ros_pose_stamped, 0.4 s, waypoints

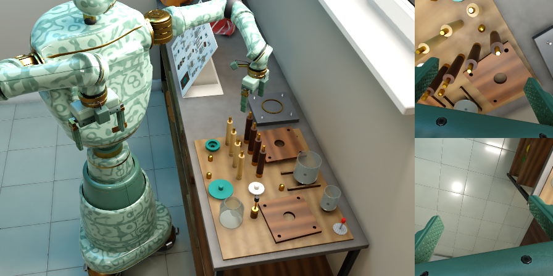R 430 -180 489, 0 0 -100, 0 100 0, 110. L 350 452 247, 1 -3 -100, -28 96 -4, 110. Base. Camera 1249 -489 1314, -55 45 -70, 61 79 3
right_pose: {position: {x: 0.4301, y: -0.1803, z: 0.4891}, orientation: {x: 0.000, y: 1.000, z: -0.001, w: 0.002}}
right_gripper: {position: 0.1100}
left_pose: {position: {x: 0.3505, y: 0.4516, z: 0.2471}, orientation: {x: -0.141, y: 0.990, z: -0.018, w: 0.005}}
left_gripper: {position: 0.1100}
base: {forward: 0.0000, left: 0.0000, turn_left: 0.000}

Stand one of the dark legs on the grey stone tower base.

right_pose: {position: {x: 0.4300, y: -0.1811, z: 0.4885}, orientation: {x: 0.000, y: 1.000, z: 0.000, w: -0.001}}
left_pose: {position: {x: 0.3339, y: 0.4706, z: 0.2386}, orientation: {x: -0.151, y: 0.988, z: -0.001, w: 0.004}}
base: {forward: -0.0001, left: 0.0002, turn_left: -0.001}
